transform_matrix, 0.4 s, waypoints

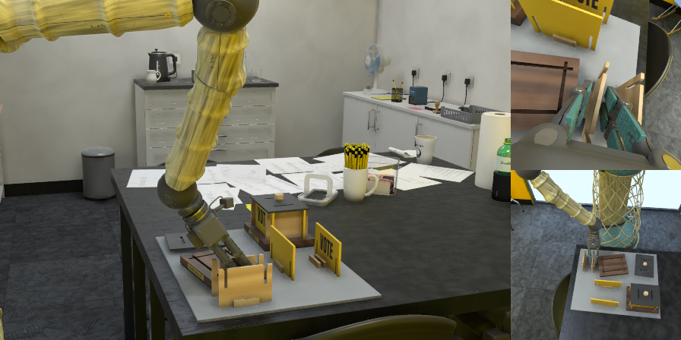R 638 -336 83, 56 -17 -81, -28 -96 1, 25. Camera -103 -1468 635, 56 80 -24, 82 -57 1
matrix: 0.777 -0.282 0.563 0.638 -0.222 -0.959 -0.173 -0.336 0.589 0.009 -0.808 0.083; gripper: 0.025

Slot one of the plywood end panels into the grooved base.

matrix: 0.774 -0.278 0.569 0.640 -0.222 -0.961 -0.167 -0.336 0.593 0.003 -0.805 0.074
